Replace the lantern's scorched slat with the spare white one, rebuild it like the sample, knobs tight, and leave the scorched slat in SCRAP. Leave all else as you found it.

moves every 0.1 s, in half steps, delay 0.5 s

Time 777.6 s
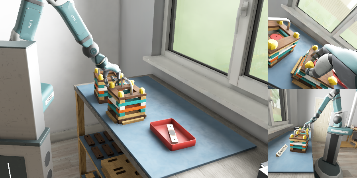C523 R476635588499600505589499545016t514524624i515568625m507543573e408512542

R509500491555594538500t501511497i501489497m500500498
R502502487565594526500t501503500i500498500m500500501
R499502487561580516500t502498501i500503501m500500502
R500500496513518502500t502496500i500505500
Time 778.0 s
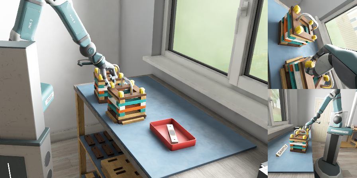C523 R475635588524596484559499581013t515527625i515566626m507543574e407511542

R501498506458448491500m500500501
R500496512437414477500
R495498512440406469500t501506500i500495500m499500501
R490500508446406456500t500505500i500490500
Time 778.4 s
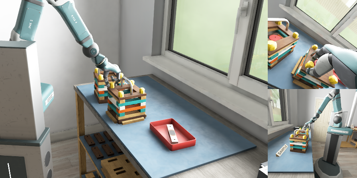C523 R476635587496598520596499526012t513527624i515565625m507543572e408512541

R488502507457420455500t501501500i500497500
R496500502492484490500t501506498i501496498m500500499
R506498499526552531500t501514496i502488495m500500497
R511498494547586545500t501517495i502484494
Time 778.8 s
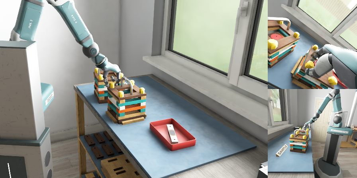C523 R476635587499600505589499546018t515524624i515570625m507543574e408512542

R509498491557596537500t501509498i501491498
R504500486565594526500t501503500i500498500m500500501
R501500486561580516500t501498500i500503501m500500502
R500498496513516502500t501498500i500503500
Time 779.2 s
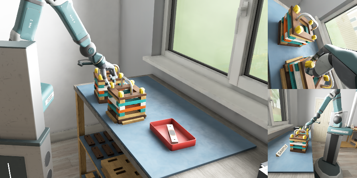C523 R476635588524596484559499581013t515527624i515566626m506543574e407511542

R501496506458448491500
R500496512438414479500t501499500i500501500
R495498512440406469500
R490500510446406456500
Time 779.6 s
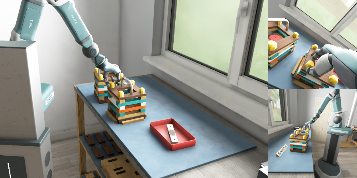C523 R476635587496598520596499526011t514528624i516565625m506543571e409512541

R488502507455414452500
R490502503473446467500
R496502502491480487500i500501500
hold
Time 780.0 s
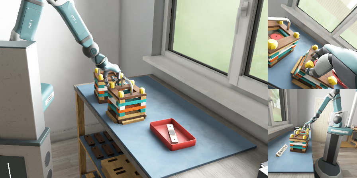C523 R476635587499600505589499545015t515526624i516568625m506543573e408512542

Rt500499500
Rt500504500i499495500m500500501
R499500503i500491500
R501500502503506505500i500496500
